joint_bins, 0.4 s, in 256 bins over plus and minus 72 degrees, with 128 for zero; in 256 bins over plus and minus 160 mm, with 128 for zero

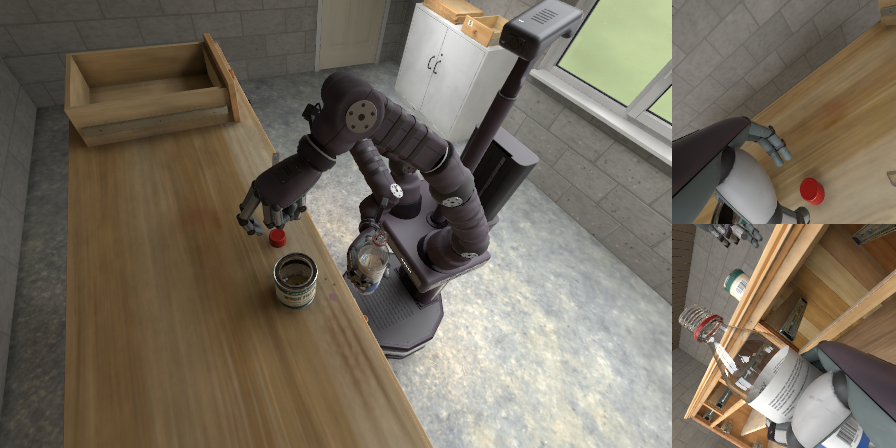R joints 16 42 73 133 17 -48 27, 442 225 270, 4 100 -2, 100 -4 -1, 26, tips 16 23 137, 21 67 139, 4 62 139, -13 69 135, -28 83 120. L joints -33 36 -6 31 -33 84 20, 668 137 504, 7 1 -100, -100 -6 -7, 60, tips 15 -4 140, 24 -80 140, 6 -79 140, -9 -32 70, -22 -32 62. Torso joints 526. Camera 770 497 973, -34 -52 -79, -90 43 10

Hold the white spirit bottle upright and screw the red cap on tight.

120 153 110 137 110 97 123 25 128 128 128 128 128 128 128 128 128 128 128 128 128 128 128 128 128 128 128 128 128 128 134 128 128 128 128 128 128 128 128 128 128 128 128 128 128 128 128
